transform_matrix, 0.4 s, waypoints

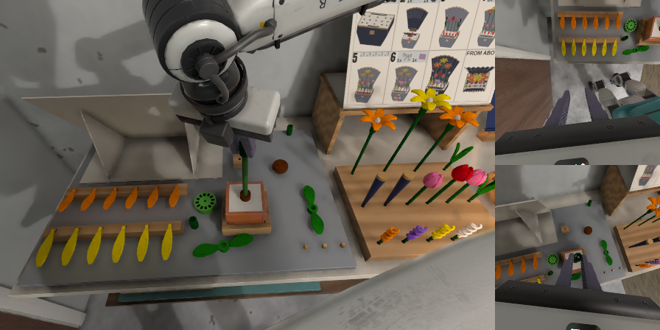R 425 -133 1030, 32 -28 -91, -65 -76 0, 18. L 335 300 1103, 0 0 -100, -17 -99 0, 38. Base. Head -22 49. Camera 142 -29 1333, 61 -24 -76, -37 -93 0
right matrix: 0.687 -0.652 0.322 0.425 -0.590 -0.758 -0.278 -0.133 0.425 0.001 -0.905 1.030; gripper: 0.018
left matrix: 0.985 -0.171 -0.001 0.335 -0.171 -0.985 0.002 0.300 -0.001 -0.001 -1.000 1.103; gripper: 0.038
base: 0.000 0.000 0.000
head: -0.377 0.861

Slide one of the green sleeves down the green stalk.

right matrix: 0.689 -0.648 0.324 0.425 -0.588 -0.761 -0.273 -0.133 0.423 -0.003 -0.906 0.956; gripper: 0.000
left matrix: 0.985 -0.171 -0.001 0.335 -0.171 -0.985 0.000 0.300 -0.001 0.000 -1.000 1.103
head: -0.376 0.861
